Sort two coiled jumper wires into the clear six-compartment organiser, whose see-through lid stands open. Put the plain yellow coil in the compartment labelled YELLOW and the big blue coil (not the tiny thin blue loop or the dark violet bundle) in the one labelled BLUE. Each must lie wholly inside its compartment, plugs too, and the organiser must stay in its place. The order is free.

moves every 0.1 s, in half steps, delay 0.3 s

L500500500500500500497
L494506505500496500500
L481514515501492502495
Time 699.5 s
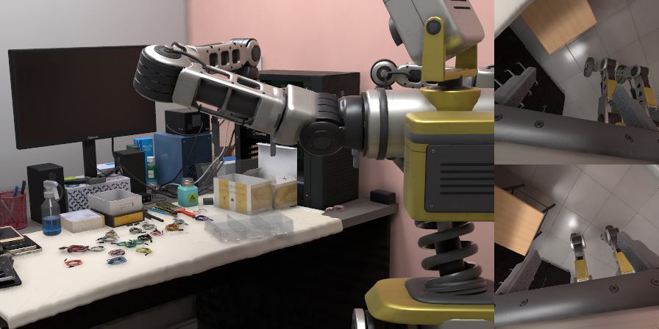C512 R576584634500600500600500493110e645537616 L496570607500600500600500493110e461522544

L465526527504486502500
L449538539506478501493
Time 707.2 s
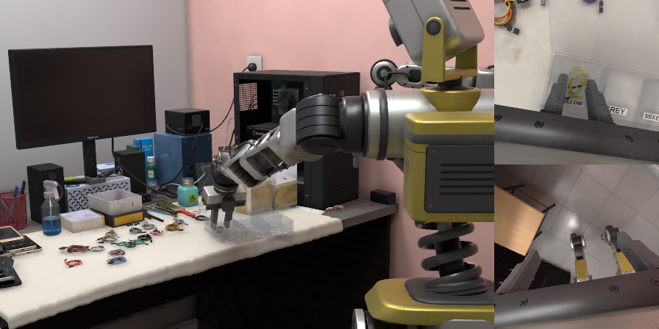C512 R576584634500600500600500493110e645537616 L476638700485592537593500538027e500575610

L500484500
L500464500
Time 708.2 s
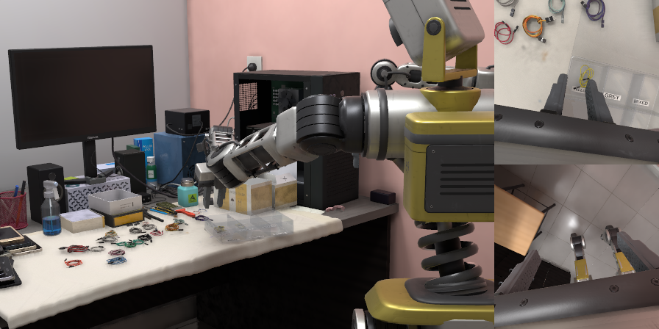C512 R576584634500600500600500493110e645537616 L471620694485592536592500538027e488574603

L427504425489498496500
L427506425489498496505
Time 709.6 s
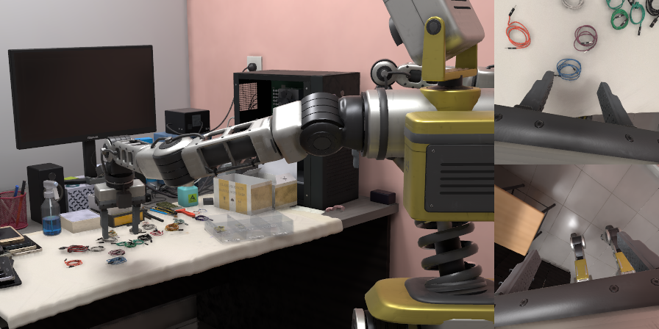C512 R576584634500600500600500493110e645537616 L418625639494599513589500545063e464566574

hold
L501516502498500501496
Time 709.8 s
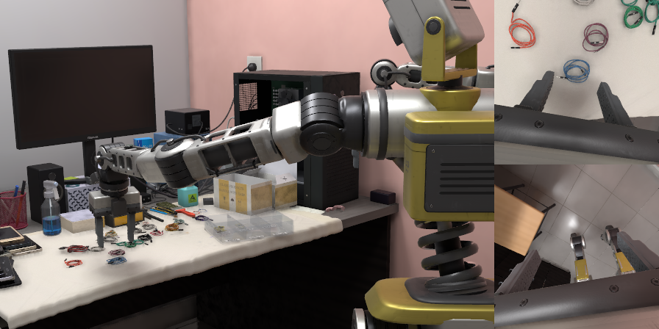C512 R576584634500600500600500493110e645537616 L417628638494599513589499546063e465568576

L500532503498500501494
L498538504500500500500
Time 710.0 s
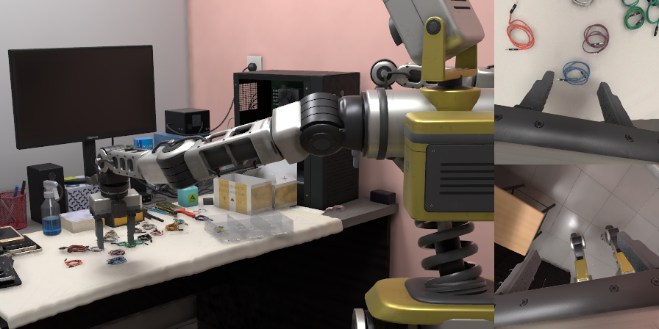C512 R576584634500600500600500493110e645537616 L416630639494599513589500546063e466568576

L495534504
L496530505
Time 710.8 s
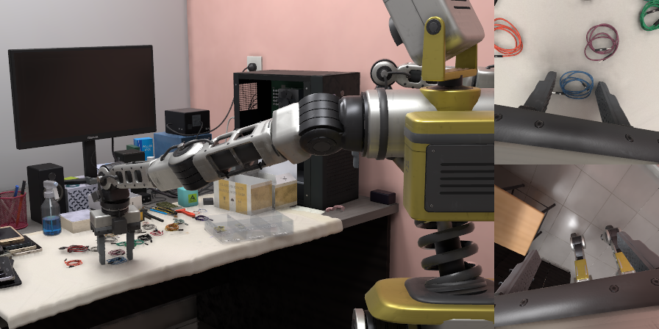C512 R576584634500600500600500493110e645537616 L416640640494599512589500546057e470571585

hold
L500502500500500500497
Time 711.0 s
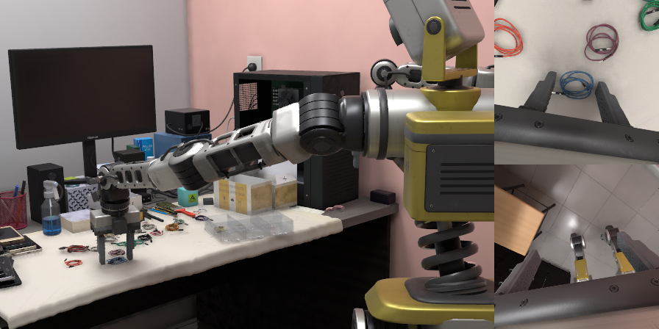C512 R576584634500600500600500493110e645537616 L416640640494599512589500546057e470571585

hold
hold
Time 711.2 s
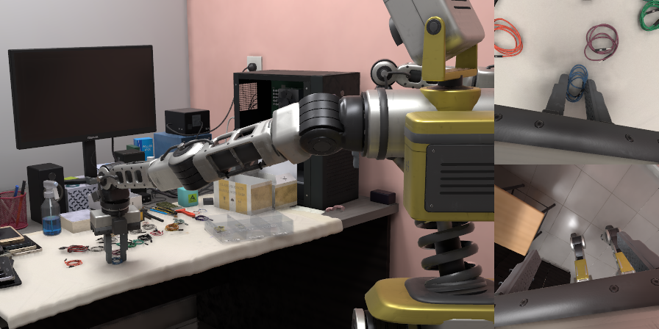C512 R576584634500600500600500493110e645537616 L416640640494599512589500546025e470571585

hold
hold
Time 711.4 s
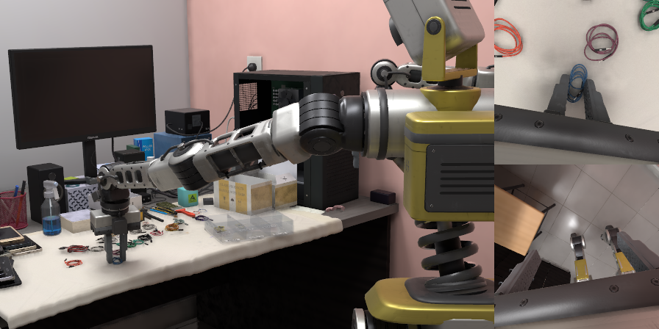C512 R576584634500600500600500493110e645537616 L416640640494599512589500546022e470571585

L501484502
L505464504
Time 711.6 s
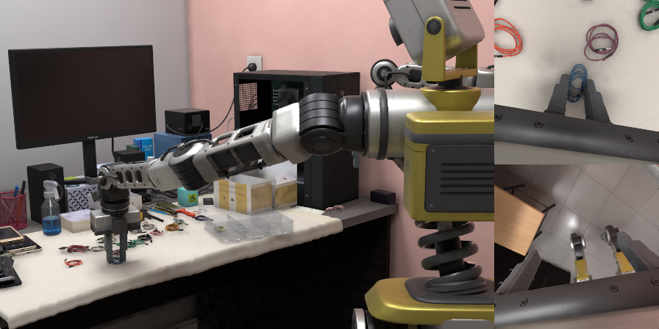C512 R576584634500600500600500493110e645537616 L416640640494599512589500546022e470571585

L508440504
L515424506
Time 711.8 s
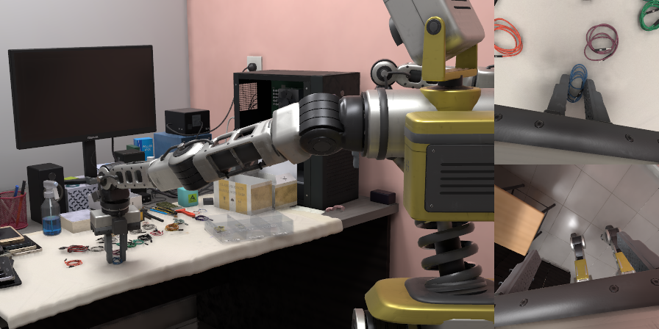C512 R576584634500600500600500493110e645537616 L416640640494599512589500546022e470571585

L533424517e478474471
L553436530
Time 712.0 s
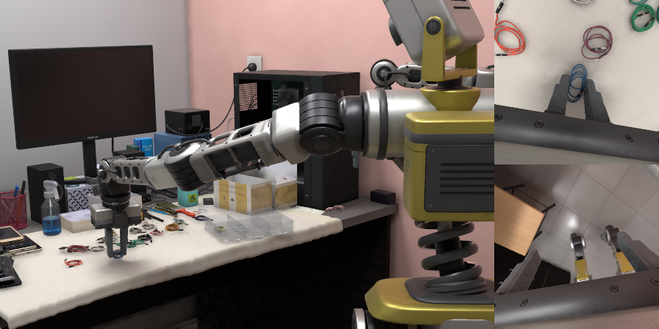C512 R576584634500600500600500493110e645537616 L417635640494599512589500546022e469570582

L572462541500502500500
L585486548
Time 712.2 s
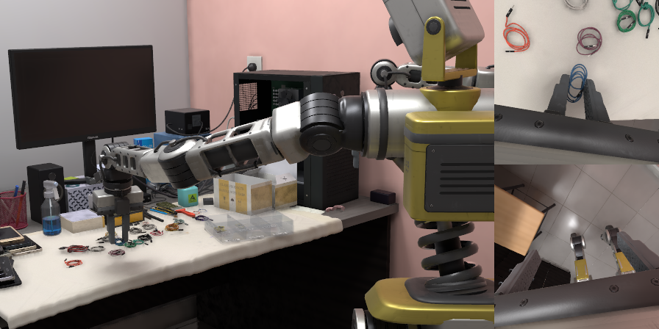C512 R576584634500600500600500493110e645537616 L418628641493599512589500546022e466568578

L590500549499504498500
L590502552
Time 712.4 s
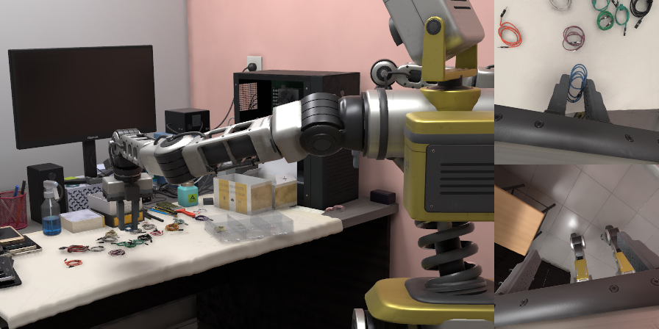C512 R576584634500600500600500493110e645537616 L423621644493599512589500546022e464566576

L590502552502502499500
L590500552502504499500
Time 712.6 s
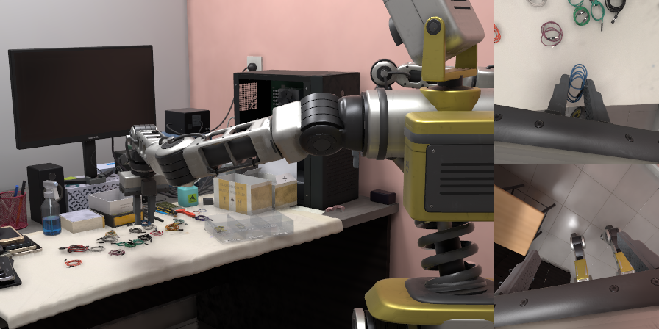C512 R576584634500600500600500493110e645537616 L435619650493599512589501545022e465567576

L589500550
L589502550500502500500
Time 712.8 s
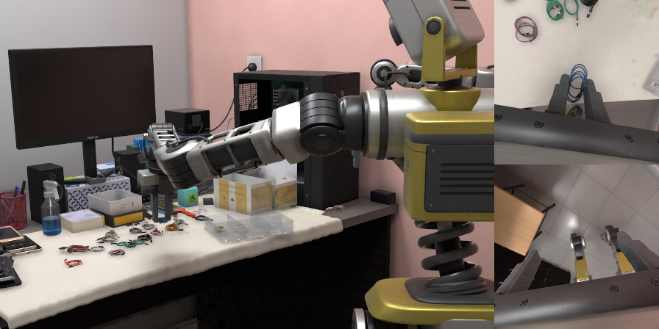C512 R576584634500600500600500493110e645537616 L445619656494599512590500544022e467569579

L590502552500502500500
L590500552500504500500
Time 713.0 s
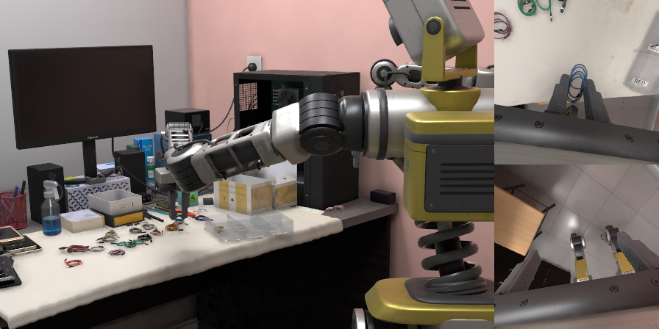C512 R576584634500600500600500493110e645537616 L455619662494599513591500542022e470571583

L589500550
L589500550500502500500
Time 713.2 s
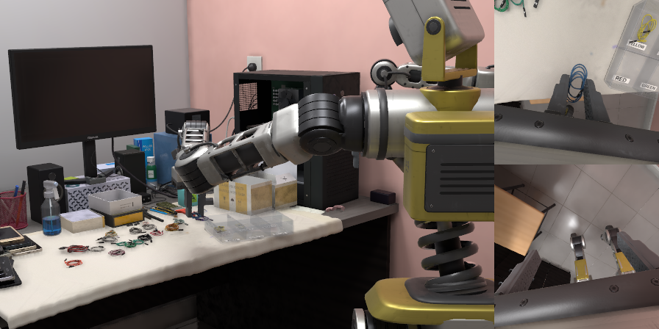C512 R576584634500600500600500493110e645537616 L462620666494599513591500542022e473573587

L590500552500502500500
L592500551500504500500
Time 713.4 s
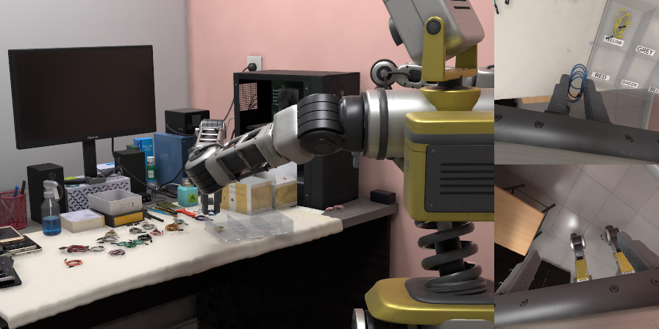C512 R576584634500600500600500493110e645537616 L475619673494599513591500540022e478575593

L590502549
L589502550500502500500
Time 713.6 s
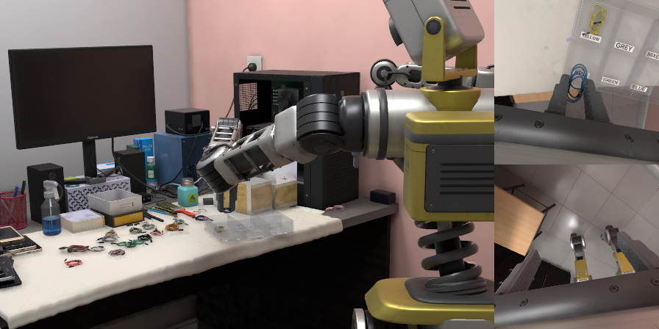C512 R576584634500600500600500493110e645537616 L482620677494599513592500540022e484575598

L582506548502502499500
L576510543502502499500
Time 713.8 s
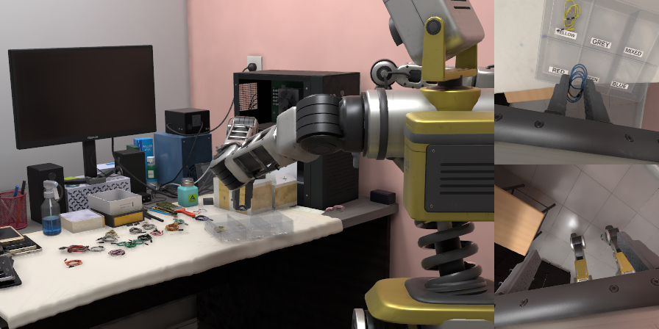C512 R576584634500600500600500493110e645537616 L495620684494599512592500539022e490575604

L556514530
L535512519
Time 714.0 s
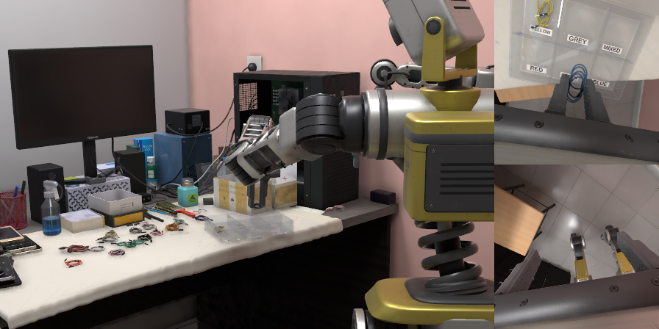C512 R576584634500600500600500493110e645537616 L505620689495599512593500538022e498574610

L514508509
hold
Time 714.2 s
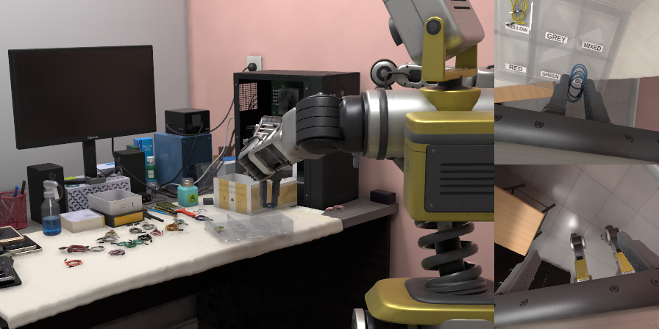C512 R576584634500600500600500493110e645537616 L512621693495599513593500537022e505573614

hold
L500500500
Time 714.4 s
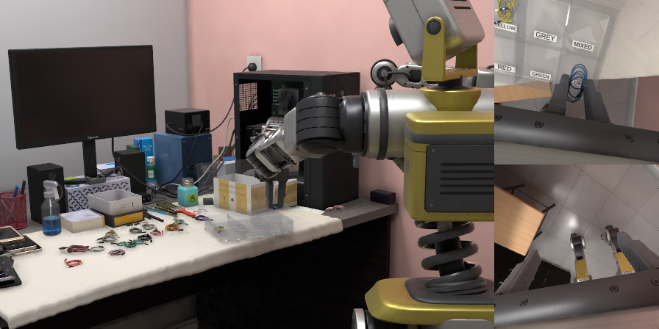C512 R576584634500600500600500493110e645537616 L515622695495599513593500538022e510572616

hold
hold
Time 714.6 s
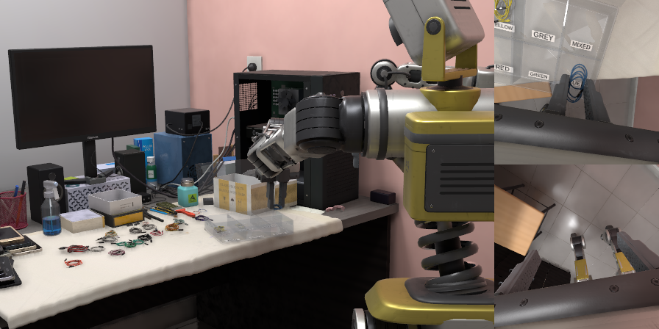C512 R576584634500600500600500493110e645537616 L515623695495599513593500537022e510571616

hold
hold
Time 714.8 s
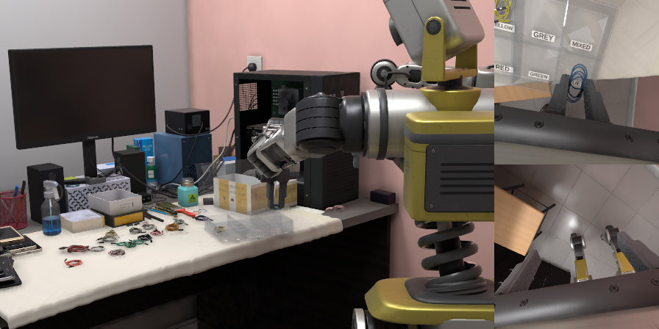C512 R576584634500600500600500493110e645537616 L515623695495599513593500537022e510571616

hold
hold
